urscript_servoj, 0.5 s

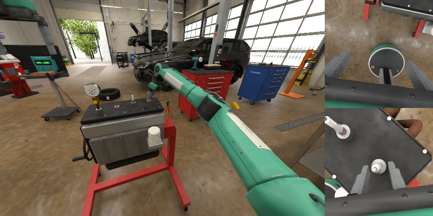R joints 95 18 -68 41 88 -87 -30, 847 -171 45, 26 35 -90, 80 -60 0, 37. L joints 148 16 -135 50 144 -111 22, 614 236 336, 0 0 -100, 0 -100 0, 110. Torso joints 448. Camera 142 -29 337, 84 -28 -47, -32 -95 0
servoj([1.6605, 0.3136, -1.1837, 0.7209, 1.5349, -1.5145, -0.5227]) # right
rq_move(170) # right
servoj([2.5800, 0.2869, -2.3520, 0.8754, 2.5137, -1.9396, 0.3766]) # left
rq_move(0) # left
set_torso([0.448])

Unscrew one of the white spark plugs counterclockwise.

servoj([1.7048, 0.3186, -1.3494, 0.9592, 1.2296, -1.5114, 0.6838]) # right
servoj([2.5784, 0.2842, -2.3510, 0.8702, 2.5136, -1.9423, 0.3748]) # left
